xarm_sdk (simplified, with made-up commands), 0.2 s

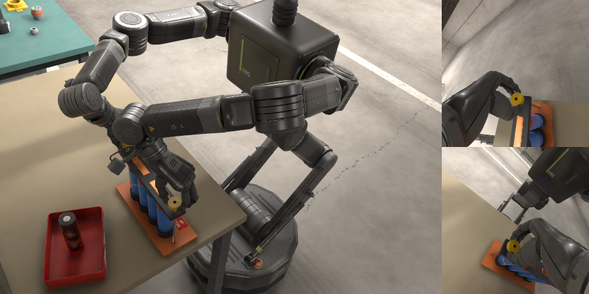R 484 -61 190, 0 -1 -100, -100 0 0, 23, tips 15 26 124, 24 63 125, 6 65 125, -10 43 56, -22 42 51. L 491 184 190, 0 0 -100, 50 -87 0, 23, tips 15 -26 124, 24 -64 126, 6 -64 125, -10 -43 56, -22 -41 51. Base. Camera 805 651 925, -49 -52 -69, -78 62 9
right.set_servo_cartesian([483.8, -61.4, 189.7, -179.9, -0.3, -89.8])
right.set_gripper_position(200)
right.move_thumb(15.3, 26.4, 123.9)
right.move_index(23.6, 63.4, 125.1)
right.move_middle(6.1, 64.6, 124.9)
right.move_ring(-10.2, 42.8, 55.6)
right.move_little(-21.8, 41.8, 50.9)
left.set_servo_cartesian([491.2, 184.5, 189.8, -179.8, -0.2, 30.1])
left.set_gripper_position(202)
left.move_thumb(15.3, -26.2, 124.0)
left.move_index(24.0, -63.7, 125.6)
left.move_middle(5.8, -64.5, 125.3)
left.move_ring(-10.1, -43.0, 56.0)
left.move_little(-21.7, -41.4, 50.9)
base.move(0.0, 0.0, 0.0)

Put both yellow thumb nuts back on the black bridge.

right.set_servo_cartesian([483.7, -61.0, 184.1, -179.9, -0.3, -89.7])
right.set_gripper_position(72)
right.move_thumb(15.8, 45.4, 118.1)
right.move_index(22.8, 55.2, 123.1)
right.move_middle(5.8, 54.7, 120.6)
right.move_ring(-10.3, 43.1, 55.2)
right.move_little(-21.1, 41.0, 51.8)
left.set_servo_cartesian([491.4, 184.4, 184.0, -179.8, -0.2, 30.1])
left.set_gripper_position(74)
left.move_thumb(17.2, -44.7, 118.7)
left.move_index(22.5, -54.8, 122.7)
left.move_middle(6.0, -55.4, 121.9)
left.move_ring(-10.2, -43.3, 55.8)
left.move_little(-21.2, -41.0, 51.3)
base.move(0.1, 0.0, 0.0)
